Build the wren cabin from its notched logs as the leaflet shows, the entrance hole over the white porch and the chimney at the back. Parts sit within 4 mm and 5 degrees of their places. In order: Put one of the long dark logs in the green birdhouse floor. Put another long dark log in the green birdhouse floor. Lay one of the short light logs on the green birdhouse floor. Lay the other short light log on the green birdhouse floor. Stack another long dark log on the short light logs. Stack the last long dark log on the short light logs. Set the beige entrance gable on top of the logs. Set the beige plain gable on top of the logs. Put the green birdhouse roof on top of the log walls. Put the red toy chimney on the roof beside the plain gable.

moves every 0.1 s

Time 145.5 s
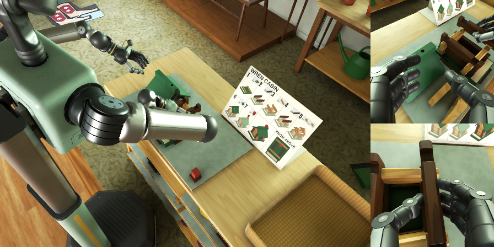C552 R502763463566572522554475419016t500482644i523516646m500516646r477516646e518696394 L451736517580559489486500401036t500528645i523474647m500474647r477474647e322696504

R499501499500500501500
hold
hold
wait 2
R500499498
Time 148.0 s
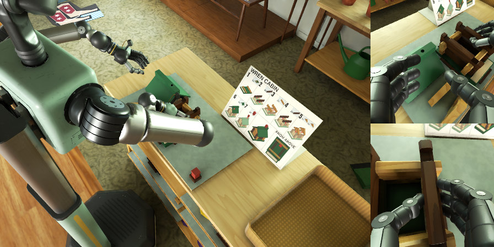C552 R502769463564573522553478418016t500482644i523516646m500516646r477516646e516701392 L451736517580559489486499401036t500528645i523474647m500474647r477474647e322696504

R501502496509499506500
R501502496508500505500
R502502496505500503500
R501501498503500501500
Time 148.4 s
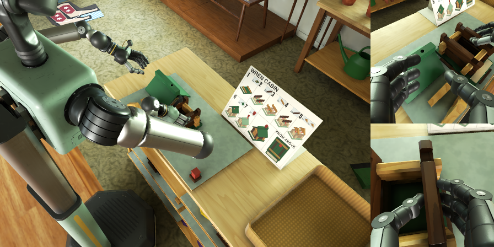C552 R502770462559575530554491417016t500482644i523516646m500516646r477516646e515705383 L451736517580559489486500401036t500528645i523474647m500474647r477474647e322696504

hold
R500499499501500500500
hold
hold
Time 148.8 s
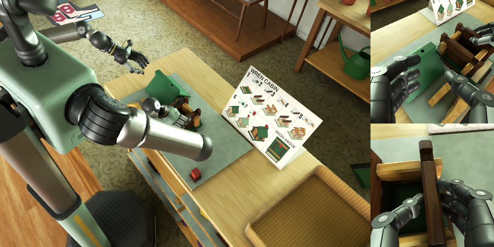C552 R503770462559575531554492416016t500482644i523516646m500516646r477516646e515706381 L451736517580559489486499401036t500528645i523474647m500474647r477474647e322696504

hold
Re499503492
Re500503486
Re501503485
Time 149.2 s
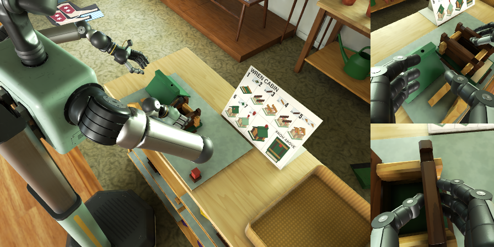C552 R503770462559575531554492416016t500482644i523516646m500516646r477516646e515706379 L451736517580559489486500401036t500528645i523474647m500474647r477474647e322696504

Re500503487
Re499503487
hold
R500499498e499503488
